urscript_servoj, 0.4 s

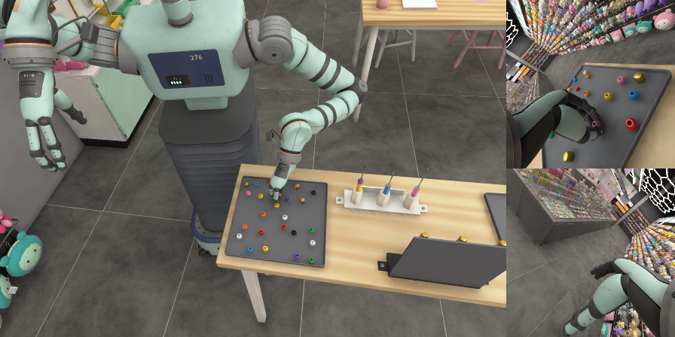R joints 138 56 -89 88 -112 98 -149, 527 -85 1250, 0 0 -100, 100 0 0, 81, tips 13 -10 103, 18 89 104, 3 90 105. L joints 0 53 -13 141 60 -84 47, 350 238 816, 0 0 -100, -91 41 0, 9, tips 13 -27 105, 20 -49 105, 5 -49 105. Torso joints 216. Base. Camera 866 248 1592, -62 -9 -78, -3 100 -9
servoj([2.4110, 0.9785, -1.5614, 1.5366, -1.9495, 1.7178, -2.5961]) # right
rq_move(0) # right
set_thumb([0.013, -0.010, 0.103]) # right
set_index([0.018, 0.089, 0.104]) # right
set_middle([0.003, 0.090, 0.105]) # right
servoj([0.0014, 0.9271, -0.2204, 2.4533, 1.0393, -1.4579, 0.8224]) # left
rq_move(226) # left
set_thumb([0.013, -0.027, 0.105]) # left
set_index([0.020, -0.049, 0.105]) # left
set_middle([0.005, -0.049, 0.105]) # left
set_torso([0.216])
set_base([0.000, 0.000, 0.0000])

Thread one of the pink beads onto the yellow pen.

servoj([2.4121, 0.9787, -1.5614, 1.5364, -1.9493, 1.7186, -2.5968]) # right
servoj([0.0051, 0.9392, -0.2113, 2.4634, 1.0570, -1.4668, 0.8329]) # left
rq_move(236) # left
set_thumb([0.013, -0.030, 0.104]) # left
set_index([0.020, -0.047, 0.105]) # left
set_middle([0.005, -0.050, 0.104]) # left
